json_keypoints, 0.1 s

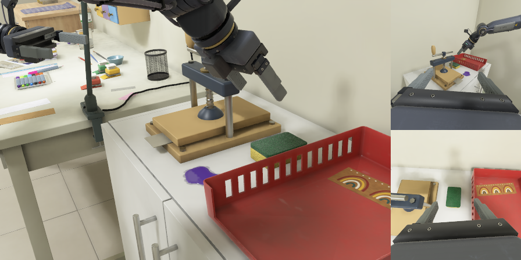R 672 -174 163, 61 4 -80, 14 -99 5, 88. L 426 198 210, 64 -76 -7, -76 -64 -1, 110. Camera 287 -719 396, 39 82 -42, 89 -46 -7
{"right": {"points": [599.8, -178.5, 258.3, 665.1, -120.1, 160.1, 679.7, -227.0, 165.7]}, "left": {"points": [348.7, 289.1, 218.8, 376.2, 155.8, 209.3, 475.6, 239.5, 211.0]}}

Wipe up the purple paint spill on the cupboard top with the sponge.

{"right": {"points": [630.5, -162.7, 243.1, 686.1, -107.6, 137.4, 693.8, -215.2, 140.4]}, "left": {"points": [348.7, 289.3, 218.7, 376.1, 155.9, 209.3, 475.6, 239.6, 211.1]}}
